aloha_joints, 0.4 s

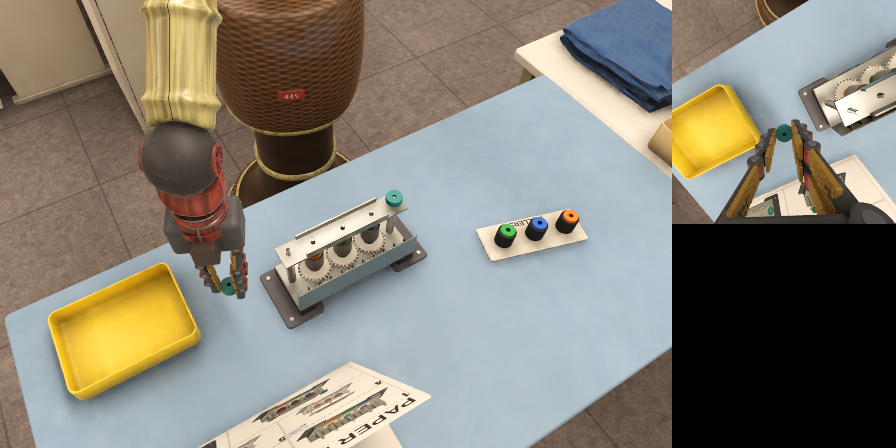R joints 11 36 25 72 0 47 -9, 702 -124 112, -1 0 -100, 4 100 0, 24. Torso joints 261. Base. Camera 1100 -5 817, -56 6 -82, 12 99 0
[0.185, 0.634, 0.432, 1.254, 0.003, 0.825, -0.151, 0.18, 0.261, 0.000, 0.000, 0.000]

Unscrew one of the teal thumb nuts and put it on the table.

[0.187, 0.718, 0.469, 1.225, 0.003, 0.720, 0.299, 0.14, 0.261, 0.000, 0.000, 0.000]
